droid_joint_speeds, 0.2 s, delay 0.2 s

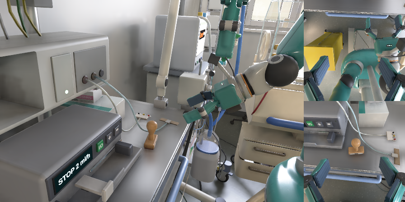R joints -50 22 121 -93 44 109, 484 53 127, 82 10 -56, 12 -99 0, 96. L joints -29 18 58 -19 114 23, 411 154 303, 0 0 -100, 0 -100 0, 96. Torso joints 509. Camera 396 582 364, 31 -87 -38, -93 -35 5

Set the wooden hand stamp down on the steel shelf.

done
